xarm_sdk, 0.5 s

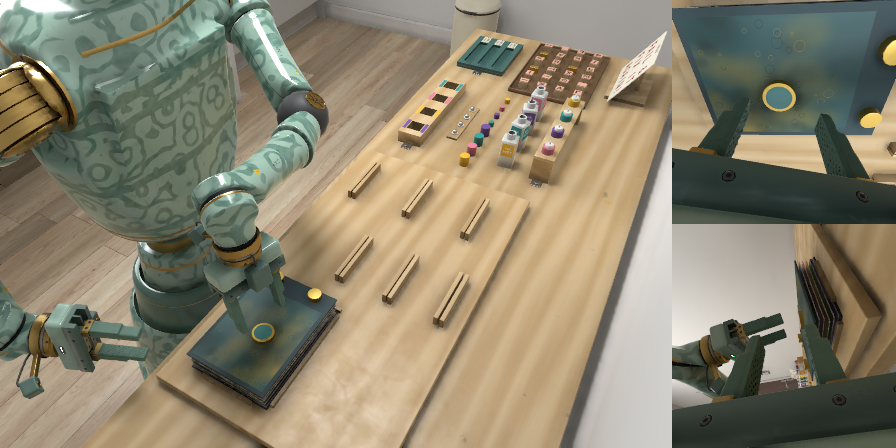R 278 -323 96, 90 43 -6, -3 -8 -100, 40. L 415 -182 108, 16 -4 -99, 26 97 0, 65. Base. Camera 820 -576 813, -39 61 -69, 86 52 -3
right.set_servo_cartesian([277.6, -322.6, 95.9, -93.3, -3.2, -64.2])
right.set_gripper_position(311)
left.set_servo_cartesian([415.0, -182.2, 108.2, 180.0, 9.8, 164.9])
left.set_gripper_position(501)
base.move(0.0, 0.0, 0.0)

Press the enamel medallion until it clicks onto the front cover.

right.set_servo_cartesian([277.6, -322.2, 96.0, -93.4, -3.2, -64.2])
left.set_servo_cartesian([382.4, -131.4, 168.0, 179.9, 9.8, 164.9])
left.set_gripper_position(539)
base.move(-0.1, 0.0, 0.0)
